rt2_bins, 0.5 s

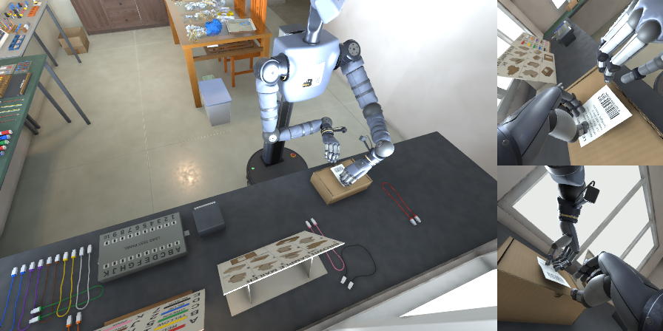R 442 -4 116, 65 -36 -67, 64 -21 74, 21, tips 15 29 125, 21 65 126, 4 65 125, -12 65 121, -27 67 109. L 552 12 91, 1 -1 -100, -1 100 -1, 18, tips 15 -32 123, 21 -65 125, 4 -64 124, -12 -68 122, -27 -69 109. Base. Camera 929 -693 1012, -55 25 -80, 39 92 2

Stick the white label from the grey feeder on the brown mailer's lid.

0 153 80 131 145 132 196 199 128 128 128 128 128 128 128 128 128 128 128 128 128 128 128 128 128 128 128 128 128 195 128 129 128 128 127 128 128 128 128 128 128 128 128 128 128 128 128 128
